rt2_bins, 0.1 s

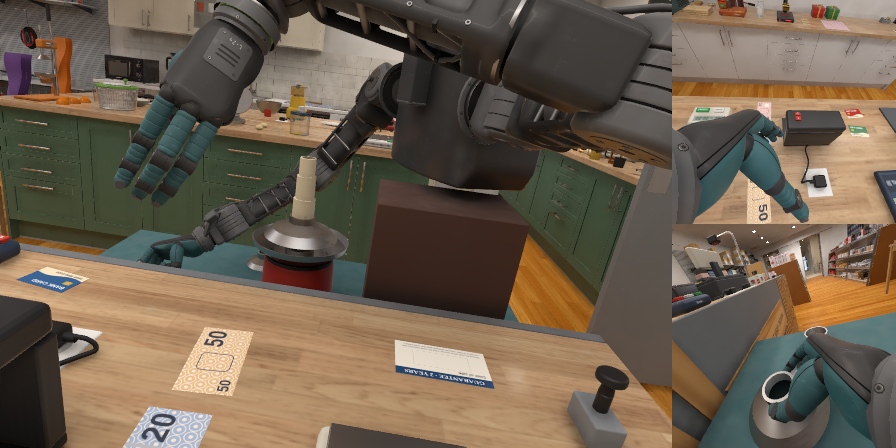R 600 -145 43, 44 63 -64, 82 -57 1, 30, tips 15 15 124, 15 76 125, 6 44 71, -10 41 62. L 561 343 435, 46 -40 -80, -20 -92 34, 96, tips 15 12 123, 21 -106 124, 4 -106 125, -13 -107 122. Base. Camera 529 809 523, -33 -89 -32, -94 31 12

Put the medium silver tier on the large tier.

0 127 129 141 128 128 128 214 128 128 128 128 128 128 128 128 127 128 128 127 128 128 128 128 128 128 0 128 128 128 128 128 128 128 128 128 128 128 128 128 128 128
